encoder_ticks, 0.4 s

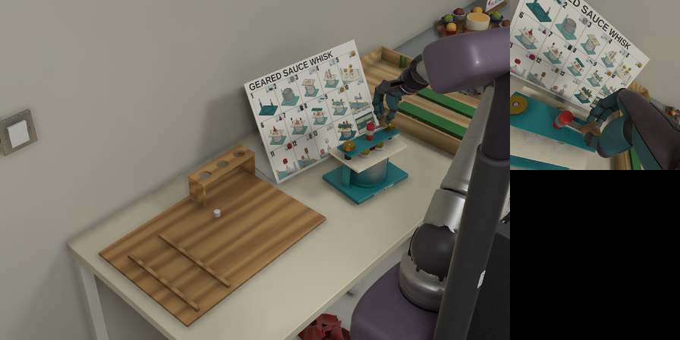R joints 77 49 44 78 -19 30 -24, 512 -441 197, 1 -1 -100, 95 -30 1, 13, tips 15 31 124, 24 59 125, 5 59 125, -10 43 55, -22 42 51. Torso joints 719. Base. Camera -365 906 1248, 57 -55 -62, -70 -71 -1
2930,2608,2544,2935,1830,2391,1777,13,15,31,124,24,59,125,5,59,125,-10,43,55,-22,42,51,719,0,0,2048

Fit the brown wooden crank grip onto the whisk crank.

2959,2600,2568,2966,1811,2383,1787,0,15,46,120,23,52,123,5,52,121,-10,43,55,-22,42,51,719,0,0,2048
